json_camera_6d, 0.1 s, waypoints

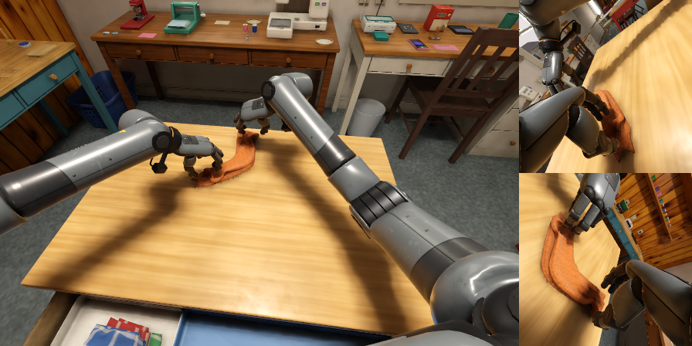R -21 -139 780, -1 36 93, -99 -14 4, 46, tips 16 16 124, 26 78 125, 6 78 125, -13 41 67. L -156 -9 698, -1 58 81, -89 37 -27, 45, tips 17 -16 124, 26 -77 125, 6 -77 124, -13 -40 67. Base. Head -12 49. Camera 677, 0 -66 -75
{"right": {"position": [-0.021, -0.139, 0.780], "rotation": [-0.141, 0.923, -0.359, -0.990, -0.136, 0.038], "gripper": 0.046, "thumb": [0.016, 0.016, 0.124], "index": [0.026, 0.078, 0.125], "middle": [0.006, 0.078, 0.125], "ring": [-0.013, 0.041, 0.067]}, "left": {"position": [-0.156, -0.009, 0.698], "rotation": [0.461, 0.722, -0.516, -0.887, 0.370, -0.275], "gripper": 0.045, "thumb": [0.017, -0.016, 0.124], "index": [0.026, -0.077, 0.125], "middle": [0.006, -0.077, 0.124], "ring": [-0.013, -0.040, 0.067]}, "base": [0.000, 0.000, 0.000], "head": [-0.201, 0.852]}

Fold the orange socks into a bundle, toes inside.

{"right": {"position": [-0.007, -0.143, 0.763], "rotation": [-0.142, 0.925, -0.354, -0.990, -0.138, 0.036], "gripper": 0.046, "thumb": [0.017, 0.016, 0.123], "index": [0.026, 0.077, 0.125], "middle": [0.006, 0.078, 0.125], "ring": [-0.013, 0.041, 0.067]}, "left": {"position": [-0.154, -0.006, 0.702], "rotation": [0.458, 0.723, -0.518, -0.889, 0.366, -0.275], "gripper": 0.046, "thumb": [0.017, -0.016, 0.124], "index": [0.026, -0.079, 0.124], "middle": [0.006, -0.078, 0.124], "ring": [-0.013, -0.040, 0.067]}, "base": [0.000, 0.000, 0.001], "head": [-0.193, 0.860]}
